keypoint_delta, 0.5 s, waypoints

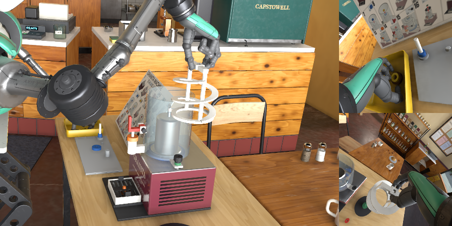R 93 258 1033, 0 100 0, 95 0 32, 18, tips 15 32 124, 24 65 125, 6 65 125, -10 43 56, -22 41 51. L -321 785 1739, -1 100 -1, -72 -1 -69, 29, tips 16 -16 107, 16 -78 107, 6 -44 74, -10 -40 66, -21 -39 60. Base. Camera 790, 3 36 93, 100 -8 0

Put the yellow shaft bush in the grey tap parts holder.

R500500500514499505486499495t503524491i498487496m499488495r500500500l500500500 L501494499t500500500i500500500m500500500r500500499l500500500 B500500500
